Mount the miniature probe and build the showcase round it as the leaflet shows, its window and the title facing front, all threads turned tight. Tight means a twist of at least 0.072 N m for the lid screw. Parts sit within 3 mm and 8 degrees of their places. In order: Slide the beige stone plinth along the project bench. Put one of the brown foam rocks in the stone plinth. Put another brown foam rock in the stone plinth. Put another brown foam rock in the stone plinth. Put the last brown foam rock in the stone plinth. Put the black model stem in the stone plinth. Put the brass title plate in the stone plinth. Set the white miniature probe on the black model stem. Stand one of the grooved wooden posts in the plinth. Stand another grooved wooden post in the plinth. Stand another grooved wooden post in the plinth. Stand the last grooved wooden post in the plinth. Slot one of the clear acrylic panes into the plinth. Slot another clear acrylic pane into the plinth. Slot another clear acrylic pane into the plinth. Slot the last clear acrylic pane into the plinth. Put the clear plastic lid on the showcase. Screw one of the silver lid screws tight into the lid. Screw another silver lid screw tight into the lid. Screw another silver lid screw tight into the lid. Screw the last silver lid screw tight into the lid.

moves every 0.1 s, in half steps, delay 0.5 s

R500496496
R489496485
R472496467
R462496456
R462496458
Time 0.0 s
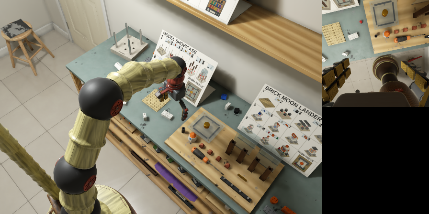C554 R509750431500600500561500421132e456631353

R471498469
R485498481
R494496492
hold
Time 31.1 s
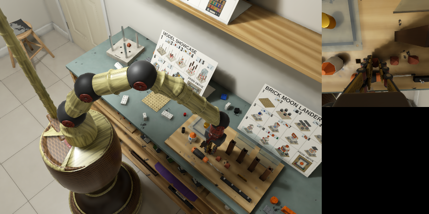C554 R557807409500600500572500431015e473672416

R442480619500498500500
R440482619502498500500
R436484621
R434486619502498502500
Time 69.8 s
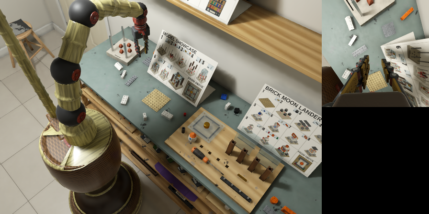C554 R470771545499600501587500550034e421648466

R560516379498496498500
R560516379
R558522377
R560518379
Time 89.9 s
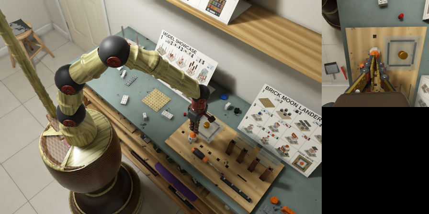C554 R532789433501600499566500575003e450653427

R411494604502498502500
R411494606
R413496606502496502500
R415496606
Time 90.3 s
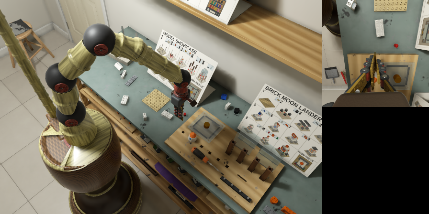C554 R514788455501600499565500576003e438648434

R413496606
R415496608504498502500
R415496608
R417498608502498502500
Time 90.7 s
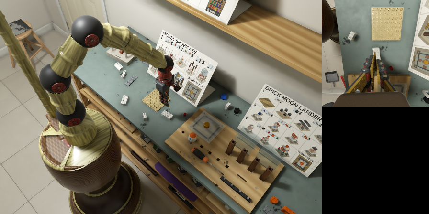C554 R495787477501600498563500577003e428645441

R419498608502498502500
R419500608
R419500608504498502500
R419500610504496502500
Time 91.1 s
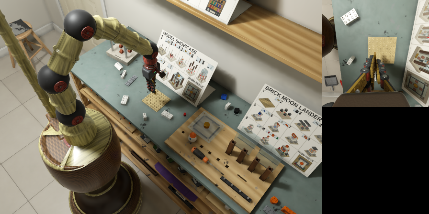C554 R477787499501600499562500578003e421645448

R419500610
R421502612502498502500
R423504613502498502500
R423508613
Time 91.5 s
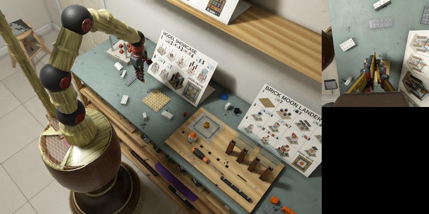C554 R460788522501600499561500579003e417647458

R425508615
R427510615502498502500
R430512617
R437520615504498500500
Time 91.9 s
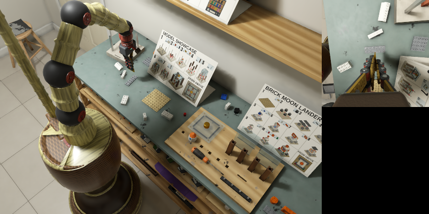C554 R444789545501600498560501580003e413651471

R443528611504498500500
R458536590
R475542561
R491534532
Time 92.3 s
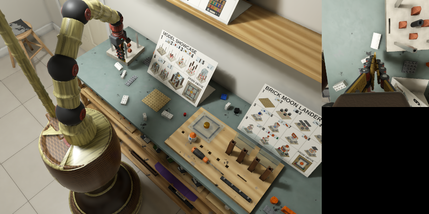C554 R429792569500600498559501581003e408660487

R500520510
R502506500
R500502498
hold
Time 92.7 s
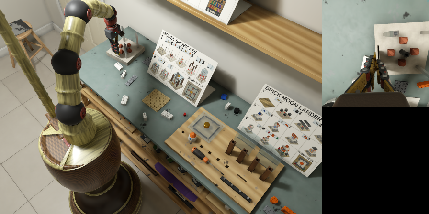C554 R420799588501600499558501581003e405671501

hold
hold
hold
R502494496
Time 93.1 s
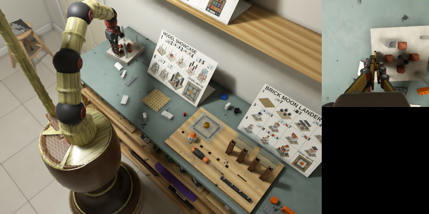C554 R420803589500600500558500581003e405673503

R504494494
hold
hold
hold
R498502496
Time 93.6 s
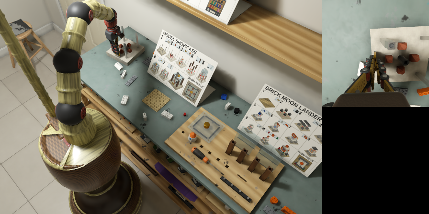C554 R419803589500600500558500581003e405674503

R498506496
R498510496
R498510498
R498512498
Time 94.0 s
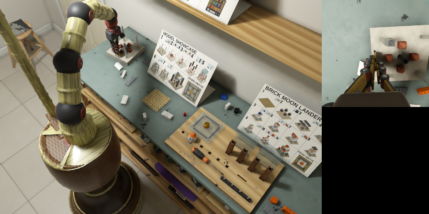C554 R420803589500600500558500581003e405673503

R500514498
R500516496
R500512496
R500506496
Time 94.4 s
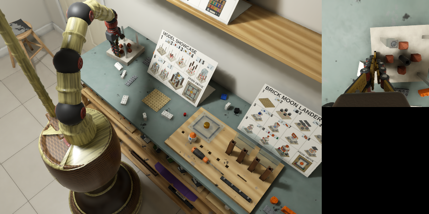C554 R420805589500600500558500581003e405675504

hold
hold
R500502496498500500510
hold
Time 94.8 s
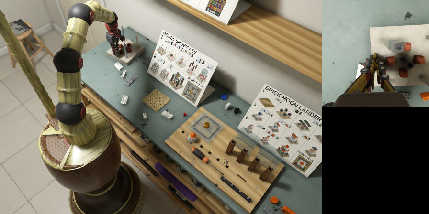C554 R420809589500600500558500581003e406676505

hold
hold
hold
hold
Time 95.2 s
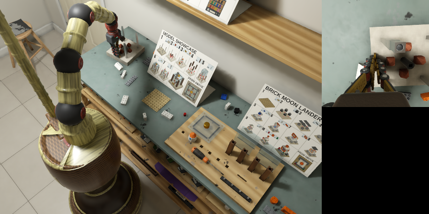C554 R420809589500600500558500581003e406677505

hold
R500496498
hold
hold
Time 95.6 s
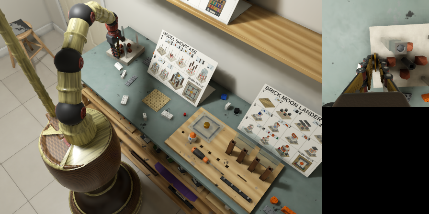C554 R420810589500600499558501581016e406677505

hold
R500478498502500500540
R498456492502500500540
R491434470500500500540
R487428437500502500540
R502438408500506500540
